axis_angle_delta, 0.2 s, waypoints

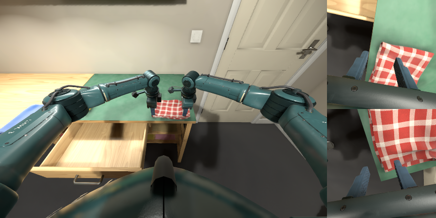R 557 -118 861, 11 0 -99, 99 -3 11, 50. L 565 58 859, 10 1 -99, 99 -3 10, 52. Base. Head 0 45. Camera 111 0 1316, 71 0 -71, 0 -100 0

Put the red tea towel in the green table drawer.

right position: 0.0 0.0 0.0
left position: 0.0 0.0 0.0
base: 0.1 -0.5 0.0
head: 0.1 0.0
